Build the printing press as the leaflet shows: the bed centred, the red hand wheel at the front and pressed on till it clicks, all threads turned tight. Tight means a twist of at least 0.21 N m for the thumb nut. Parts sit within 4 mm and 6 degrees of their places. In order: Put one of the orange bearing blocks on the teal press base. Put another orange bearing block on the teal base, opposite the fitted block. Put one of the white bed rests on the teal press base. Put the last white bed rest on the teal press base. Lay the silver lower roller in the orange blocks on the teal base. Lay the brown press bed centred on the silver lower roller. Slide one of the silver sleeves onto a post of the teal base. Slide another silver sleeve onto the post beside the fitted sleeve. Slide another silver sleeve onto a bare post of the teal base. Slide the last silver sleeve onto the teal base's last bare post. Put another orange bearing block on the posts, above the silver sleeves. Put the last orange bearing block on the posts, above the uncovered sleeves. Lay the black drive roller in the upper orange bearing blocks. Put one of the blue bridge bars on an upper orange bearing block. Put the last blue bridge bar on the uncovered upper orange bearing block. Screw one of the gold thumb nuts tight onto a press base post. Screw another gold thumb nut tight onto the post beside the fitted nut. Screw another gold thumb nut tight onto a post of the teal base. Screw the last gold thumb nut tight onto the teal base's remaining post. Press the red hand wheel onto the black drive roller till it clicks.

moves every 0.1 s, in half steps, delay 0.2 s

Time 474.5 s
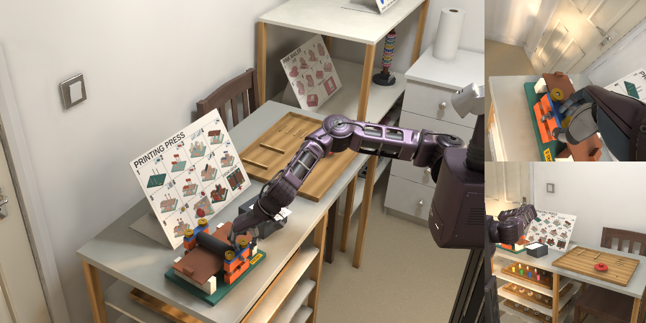C533 R504757540500600499400500501026t513520604i520558605m506561606r491534555l482533550e569697591

R472502527502496499500m499492499
R472500475500496500500t499500500i499494499m500498500
R490500438501496502500i500498500
R519500443500496500500m500501500
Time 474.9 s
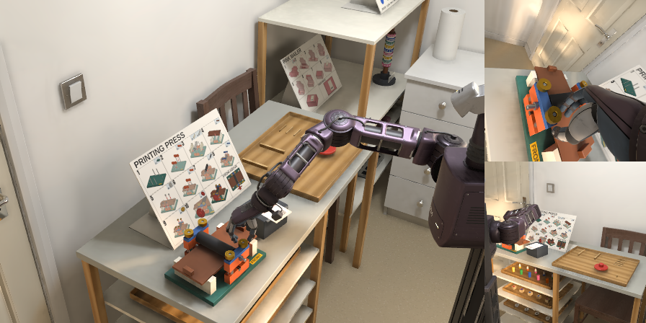C533 R502757548500600500400500498025t513520605i520559605m505557605r491534555l482533550e571696597

R535498473500494500500t506506500
R529498527e511486540
R512498561500496500500t501501500e517488553
R486500553500496500500m500494499e509498530
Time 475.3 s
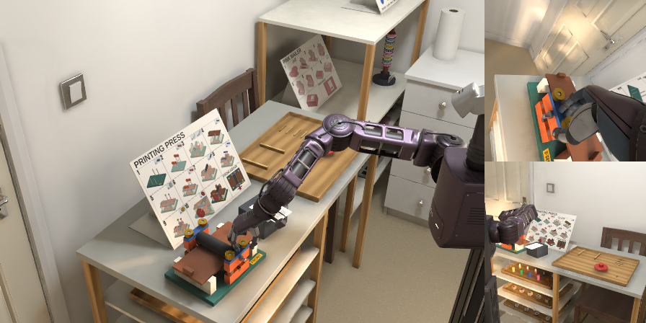C533 R505757541500600500400500494027t512521605i520558605m506564606r491534555l482533550e570696595

R470500524500496500500m500493498
R476500473500496500500i498494499
R494500438500496500500i499499500m499500500
R522500444500496500500m500501500
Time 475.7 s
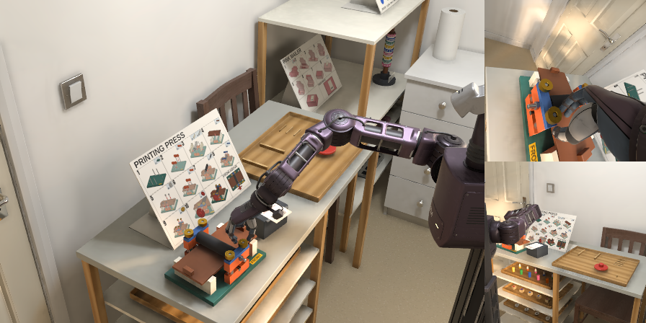C533 R501757548500600499400500492025t513521605i520558605m506558605r491534555l482533550e571696598

R535498476501496502500i500501500
R527498528501496502500
R508498561500496500500e516494552
R483500553500496500500m499495499e508502528
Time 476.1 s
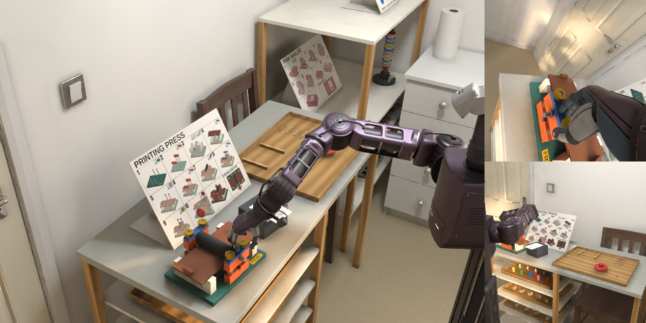C533 R505757540500600500401500489027t512520605i519558605m506561605r491534555l482533550e570696594

R468500525500496500500i499497500m499491499e496508493
R478500472500496500500i499495499m499497500e488508462
R496498437500496500500i500498500e488504454
R524500445500496500500m500501500e496494479
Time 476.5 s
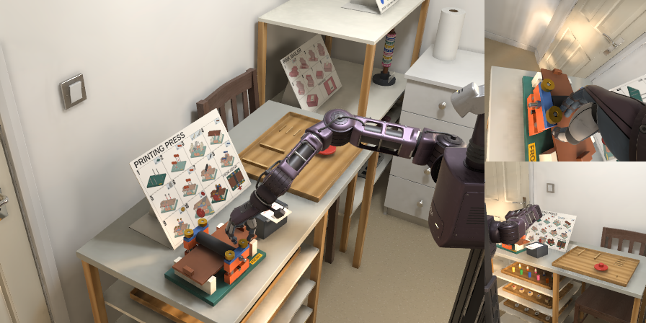C533 R501757547500600499401500486025t512520605i520558605m505557605r491534555l482533550e571697597

R539498476500494500500t508505500
R526500531
R507498560500496500500t501501500
R489500540
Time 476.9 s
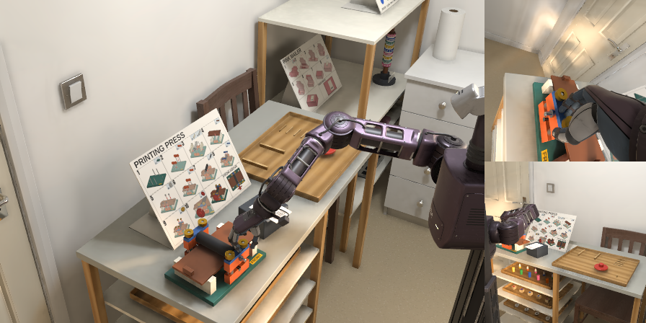C533 R505757540500600500402500483026t513520605i520558605m506560606r491534555l482533550e570696595

R488502500i499497499m499492498
R493500481i498493499
R498500485i499495499m500499500
Ri499496499
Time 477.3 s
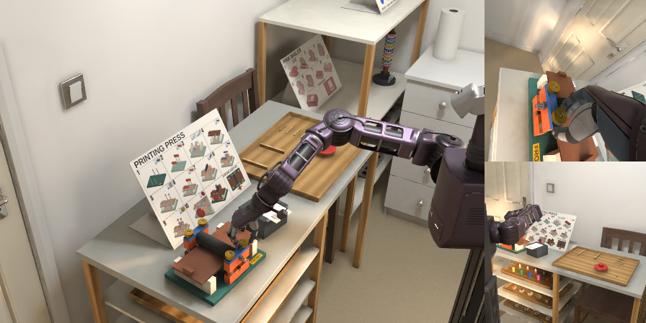C533 R503758545500600500402500482026t513520605i520560606m505558605r491534555l482533550e571697598

hold
Ri500497499
Rt499505500i501500500
Ri500501500
Rt500505500
Rt501506499i499497500m500496499
Rt502516495i499490498m500490497r500500498l500500499
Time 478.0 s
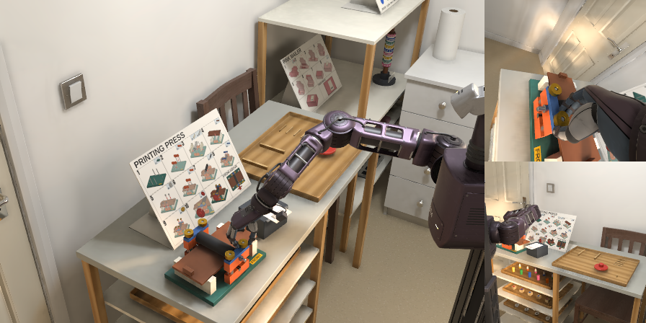C533 R503758544500600500402500482023t513523605i520559605m505558605r491534555l482533550e571697597

Rt503526489i499485496m499486494l500500498
R501498497500508500500t503528488m499485494r500500498l501500498
R501498497500524500500t503529487i498485495m499484493r500500498l501500498
R501498497500538500500t503528488m500485494r500500498l501500498
R501498497500544500500r500500498e493488469
R501498497501546502500r500500498l500500498
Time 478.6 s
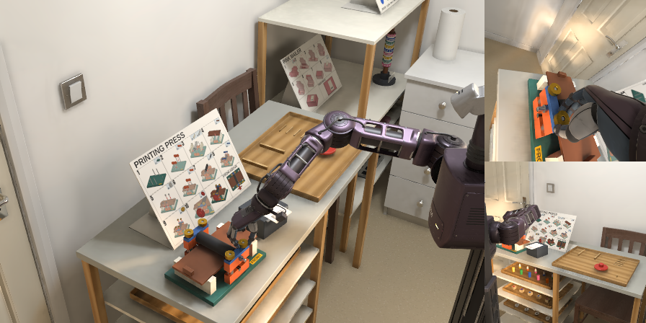C533 R503758544500600499401500487019t513525604i521556605m505556605r492534553l483533548e571697596

R502498499501546502500
R502498499500546500500t508529487r500500498l500500498
R502498499500544500500
R502498499502544499500t511528487r500501498l500501498
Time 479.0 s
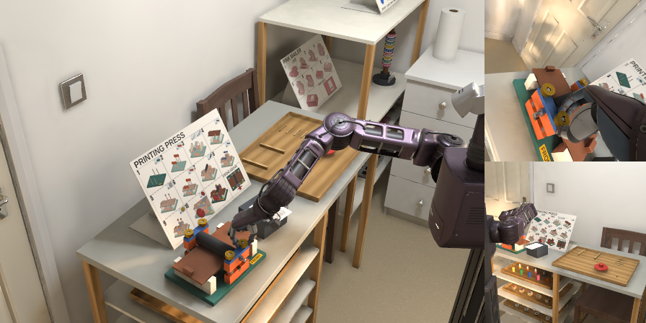C533 R503758544500600499402500521018t508525604i521555605m506555605r492534550l482533545e569695589

R502498499502546499500
R502498499500546500500t513528487r500501498e494500452
R501498497500546500500e498494447
R502498499500536500500t514528487i497486495r500501499l500501500
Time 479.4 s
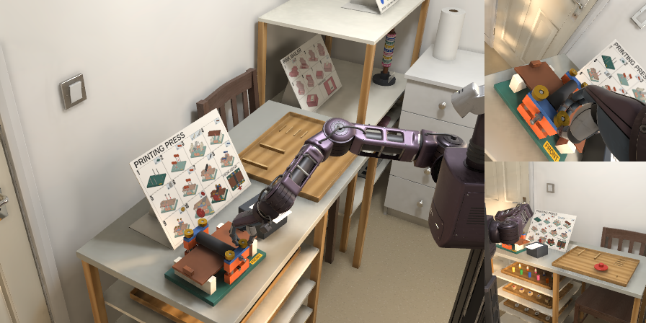C533 R503758544500600500411500545017t507526604i521555605m506555605r492534549l482534543e568696584

R501498497500520500500
Rt516529487
hold
hold
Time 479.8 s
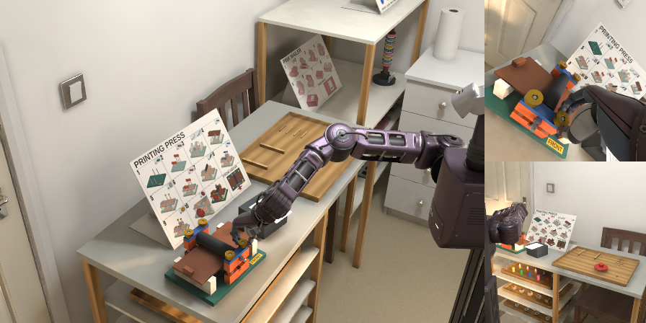C533 R503758544500600499424500564017t507525603i521555605m506555605r492535547l482535543e568696576

Rt509516495i498493498m499493497
Rt499500500i500499500m500500501
Rt499498500i500502500m500502500
Rt500496500i500504500m500504500
Rt503493500i500507500m500507500r500500501l500500501
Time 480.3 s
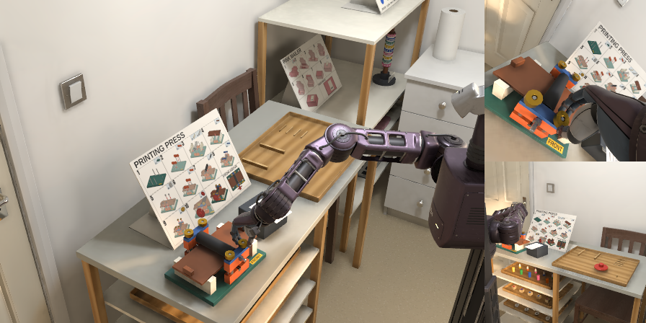C533 R503758544500600499424500565018t507524604i521555605m506555605r492536547l482535543e568696576

Rt506493500i499507500r500499504l500499503
Rt505496500i499502500m500502500r500499503
Rr500499505l501498504
R502498499500480500500r500499504l500500503
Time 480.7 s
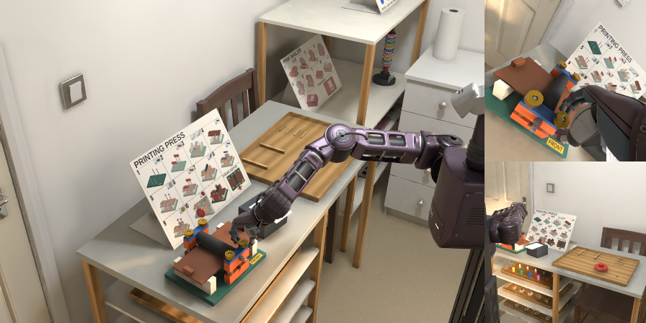C533 R503758544500600499424500565031t509518604i521561605m506562605r492535549l482535544e568696576

R502498499500442500500r500499504e504484552
R501498502500410500500t501501500r500500502l500500501
R503498501500396500500r500500501l501499502e512488584
R503498501500394500500r500500501
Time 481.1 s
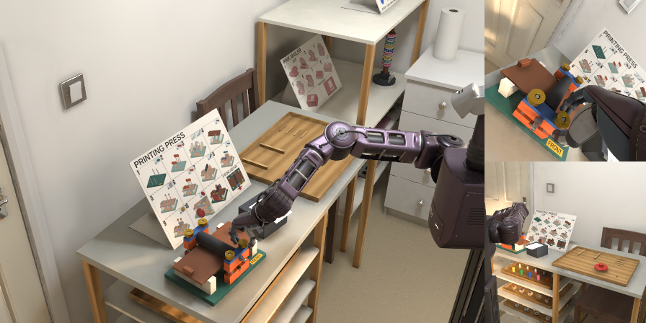C533 R503758544500600500415500553032t512516604i520561605m506561605r492534554l482534548e568695580

R503498498498394501500
R502498499499416503500
R500498500499452503500
hold
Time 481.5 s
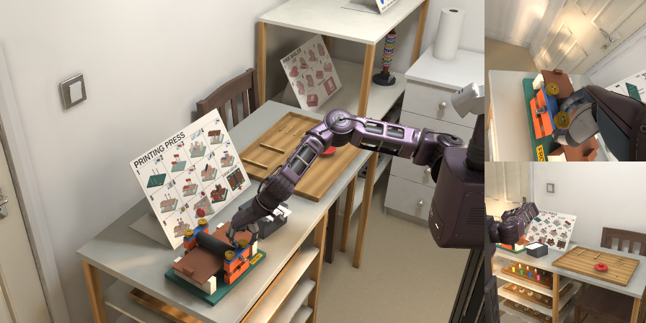C533 R503758544501600500401501487031t512517604i520561605m506561605r492534555l482533550e571694595

hold
Rt500504500i500496500m500495500
hold
Rm500495500
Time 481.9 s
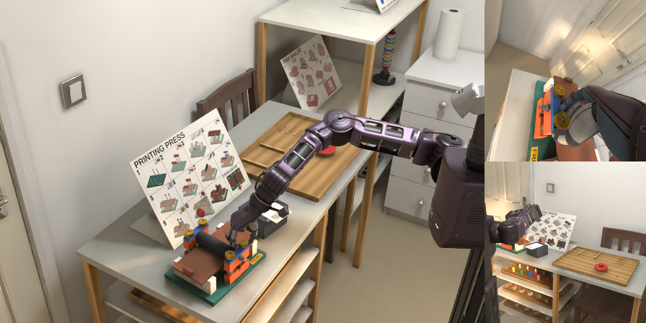C533 R503758544500600500406500466031t512517604i520561605m506561605r492534556l482533550e571696599

Rt500503500i500496500m500495500
Rt500503501m499500500
Rt500500501i500501501
Rt501509498i499497499m499494498r500500499l500500499
Rt502519494i499491497m500489496r500500497l500500498
Rt502519493i499490497
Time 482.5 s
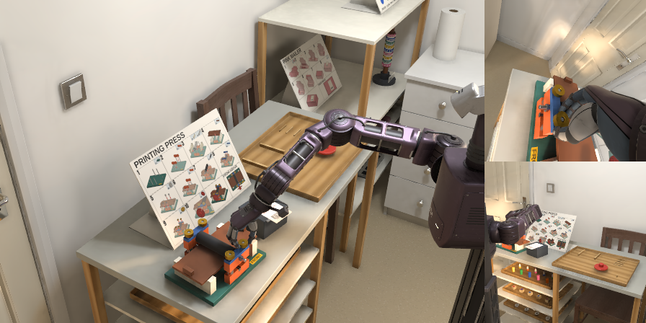C533 R503758544500600500406500466024t512521605i520557606m505557605r492534556l482533550e571696599

Rt502519493i499489497m500489496l501500498
Rr500500498l501500498
Rt502519494r500500498
R502498496500508500500r500500498l500500498e497492492
R502498496500524500500e498484485
R503498498500538500500r500500498l500500498
R503498498500544500500
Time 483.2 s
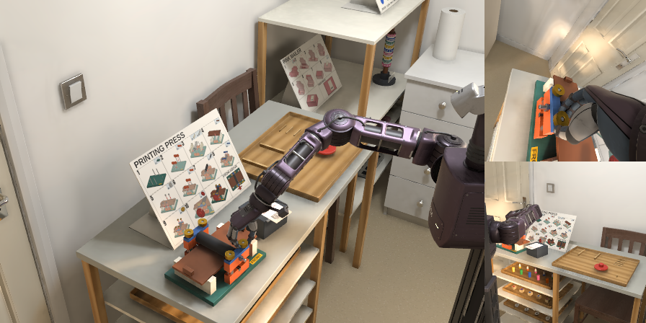C533 R503758544500600500405500469019t512523604i520555605m505555605r492533551l483533546e571695597

R502498499500544500500t506522493i498490497m499488496r500500498l500501498
R502498499500546500500t508524491i498488496m499486494r499501498
R502498499500546500500t510527489i497487496m499484493
R502500499502546499500t511527489l500501499
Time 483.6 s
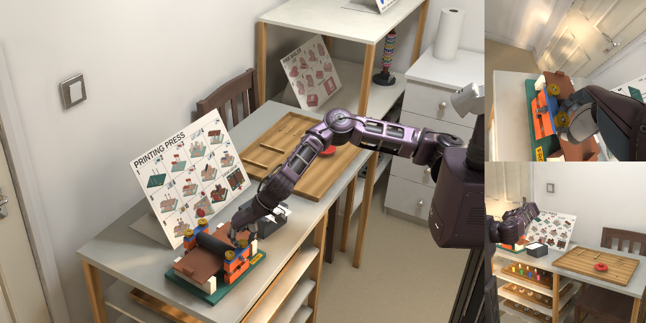C533 R503758544500600499400500497018t508524604i521554605m505555606r492533549l482533544e570693593

R502498499502546499500t513527489r500501499e495496461
R502498499502546499500
R503498501500538500500t515528489r500501499l500501500
hold
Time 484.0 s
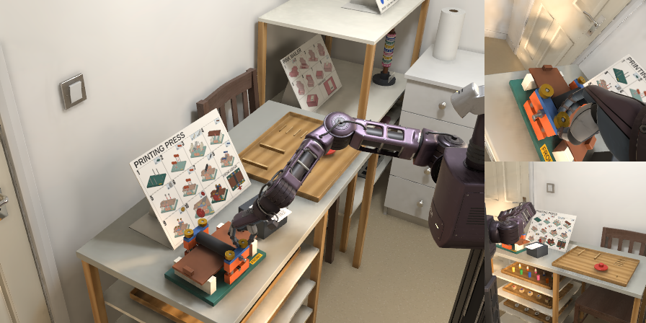C533 R503758544500600500403500523018t506524603i520554605m505555606r491534548l482534543e569693588

Rt517528488r500501500
hold
hold
Rt510515496i498493498m499491497
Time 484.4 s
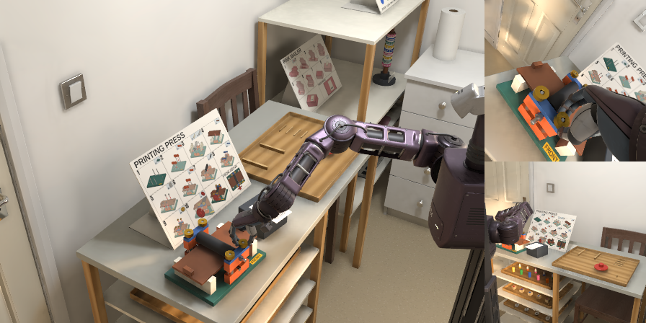C533 R503758544500600499408500538018t505524603i520554605m506555606r492535547l482535543e569693585

Rt499500500i500499500m500499500
Rt500498500i500502500m500502500
R503500498t500496500i500504500m500504500
R503500498t503490500i500510500m500510499r500500501l500500501
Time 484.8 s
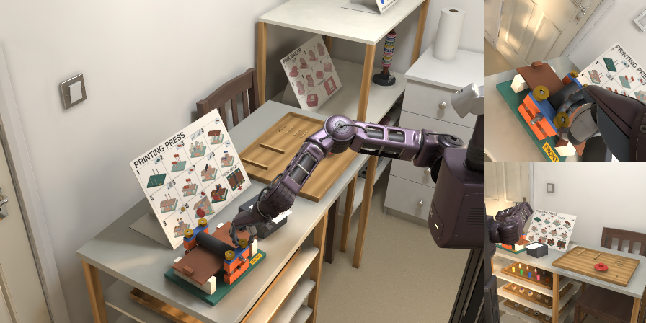C533 R503758544500600499408500538020t505523604i521555605m506556606r492536547l482535543e569693585

Rt506490500i499511499l500498504
Rt506494501i499507500m500505500r500498505l500499503
Ri499502500r500499503l501498505
R503490501m500499500
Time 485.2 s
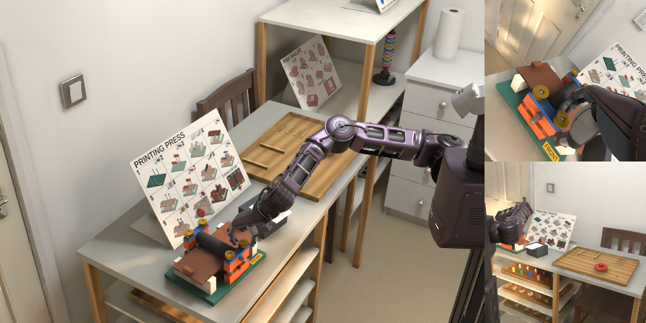C533 R503758544500600499408500539039t509514604i520565605m506565605r492536548l482534545e569693584

R505476504t501501500i500499500r500500502
R515462524t501501500i500499500
R529456555l500500501e520456563
R543462584500498500500r500500502l500500501
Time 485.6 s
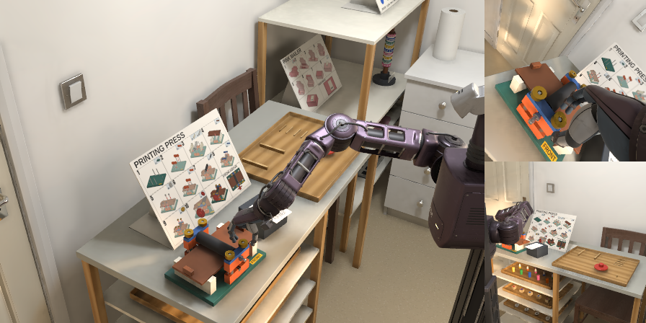C533 R504755545500600499408500539039t512514604i520565605m506565605r492534552l482533549e569692585

R551478600
R557494606r500500502
R557500606502498499500e553484604
R557502606
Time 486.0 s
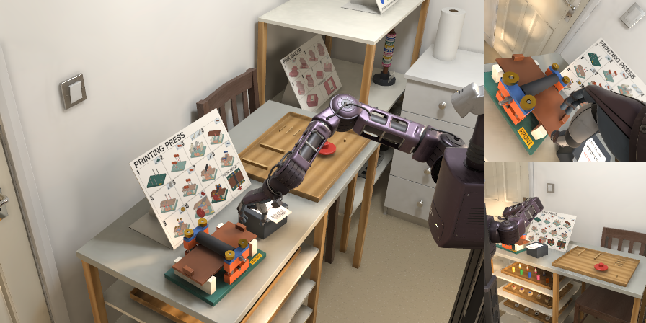C533 R511749561499600499407500538038t512514604i520565605m506565605r492534554l482533550e574685600

R557500606500498500500
R555502607500498500500
R556502609
R555502607501498497500
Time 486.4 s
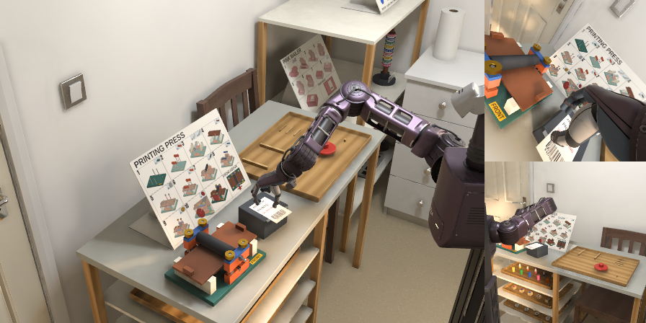C533 R521750582499600499407499537038t512514604i520565605m506565605r492534555l482533550e585684620

R557502606
R554502605500498500500
R553504604e602546569
R549506594500498500500e593550555
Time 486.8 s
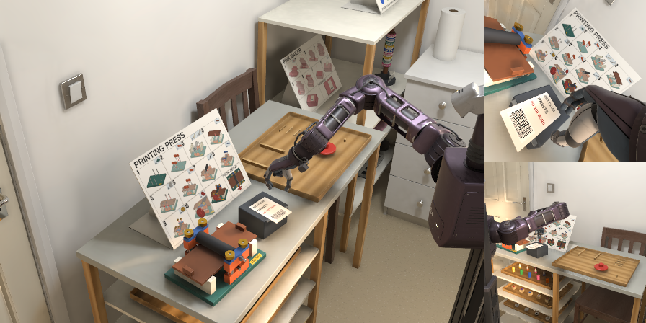C533 R532750603500600499407500536038t512514604i520565605m506565605r492534555l482533550e601687638

R543508580502498499500
R531506561
R520506539
R511504521
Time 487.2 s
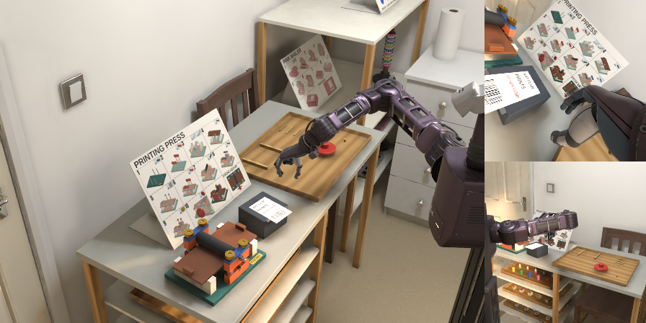C533 R540752621500600499406500534038t512514604i520565605m506565605r492534555l482533550e618695649

hold
hold
R501500497
hold
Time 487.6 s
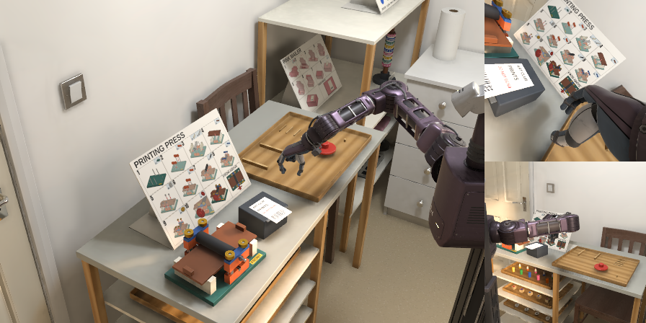C533 R542753625500600500406500534038t512514604i520565605m506565605r492534555l482533550e623697651

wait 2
R501494497
R501482497e500482500
R501464497e500462500
R501448497e500446500
R501444497e503446501
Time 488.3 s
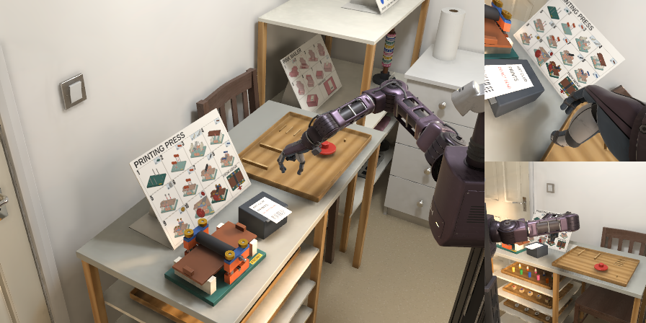C533 R542750625500600500406500534038t512514604i520565605m506565605r492534555l482533550e623697651

R502448499e503452501
R500462500e500462500
R502480499e500478500
hold
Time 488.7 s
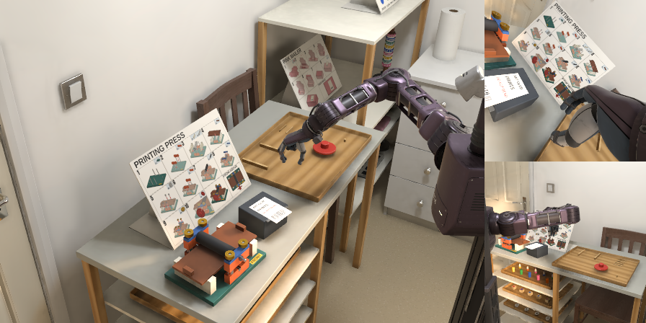C533 R542741625500600500406500534038t512514604i520565605m506565605r492534555l482533550e623687651

R501498497
hold
hold
R507498512
R517498532t500497500i500503500m500502500
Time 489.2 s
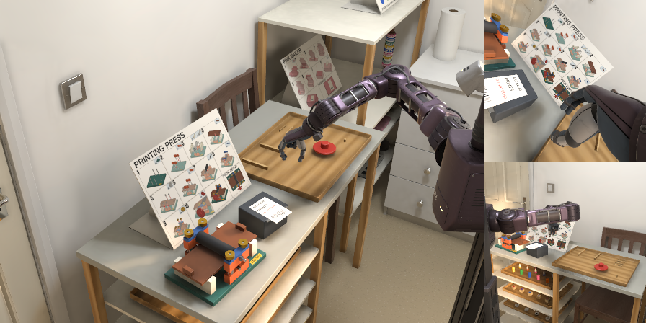C533 R542739625500600500406500534038t512514604i520565605m506565605r492534555l482533550e623684651

R532504563
R544512586i500502500
R552522599500498500500
R555528603
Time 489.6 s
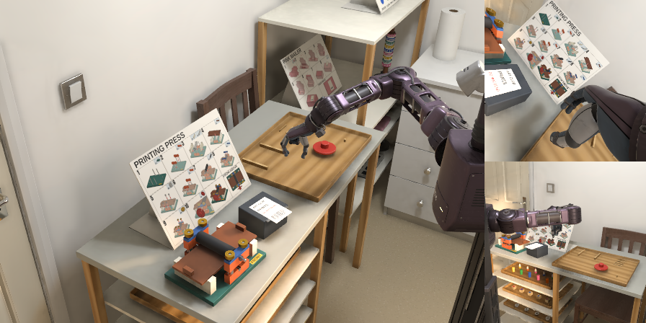C533 R546740633500600500406500534042t512512604i520567605m506566605r492534555l482533550e628686652

R555530603501498502500
R554532605
R554532605
R553532604502498499500e542522495
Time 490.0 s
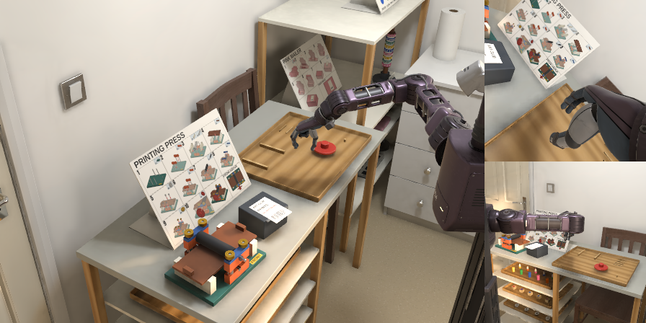C533 R556745654500600499406500533043t512511604i520567605m506567605r492534555l482533550e644693654

R553532604e535520495
R550532603e521516496
R552532606503498501500
R553532604
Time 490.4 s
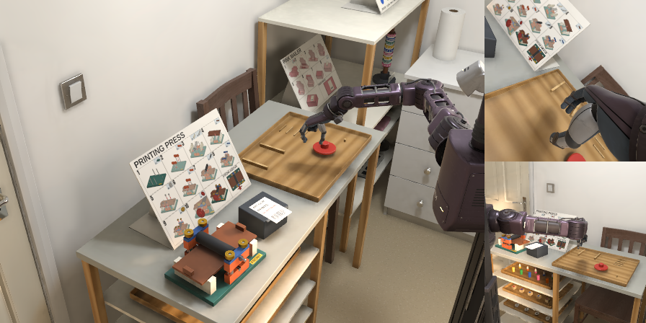C533 R566752674500600499405500532043t512511604i520567605m506567605r492534555l482533550e653697653

R555536603502498499500e483486503
R550536596e463482504
R542538582e452482506
R531536565
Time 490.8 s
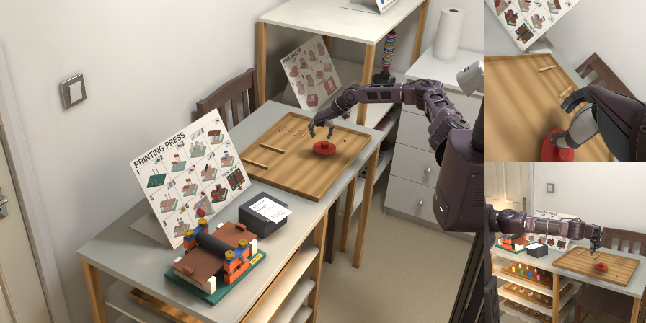C533 R576759694500600499405500531043t512511604i520567605m506567605r492534555l482533550e653698653

R520532539
R508522521503500501500
hold
R501502497
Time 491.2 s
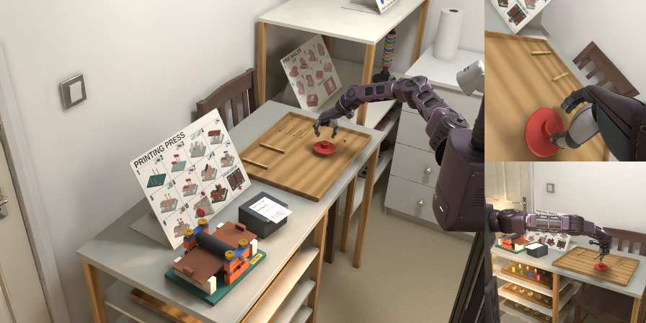C533 R581766706500600499405500530043t512511604i520567605m506567605r492534555l482533550e644695654

hold
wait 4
R499496494
hold
R500496493
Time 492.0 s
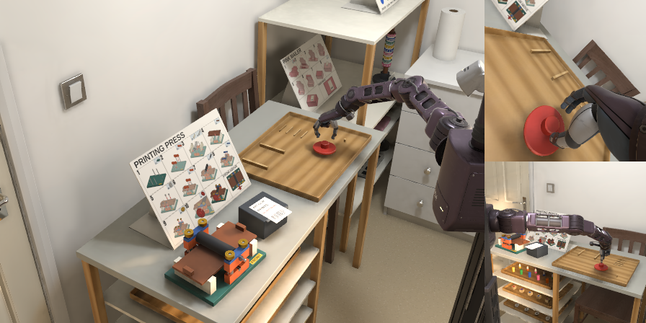C533 R581767707500600500405500530043t512511604i520567605m506567605r492534555l482533550e642695654

hold
hold
hold
R500502496
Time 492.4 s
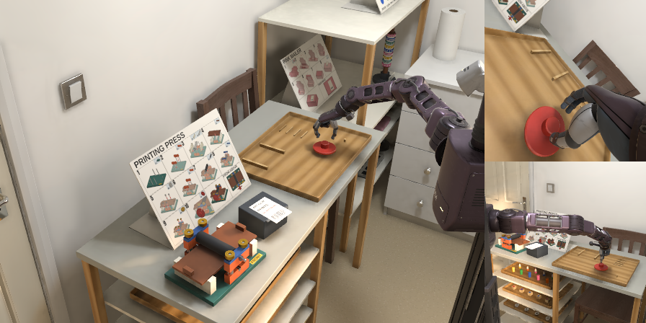C533 R581767706500600500405500530043t512511604i520567605m506567605r492534555l482533550e642695654

R502508496
R502512496
R502512496501498497500
R501518494
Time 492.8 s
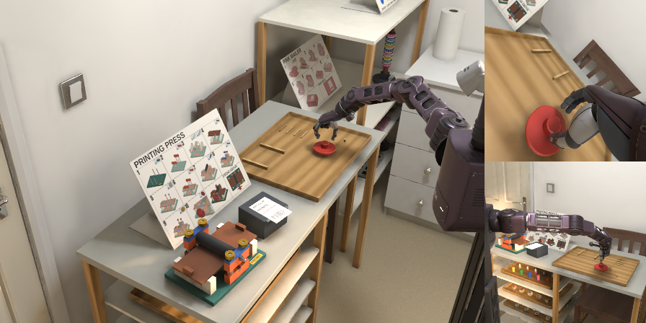C533 R582768706500600500405500530043t512511604i520567605m506567605r492534555l482533550e642695654

R501526494
R501526497
R500522496t501506500i500495500m500495500
R501514497
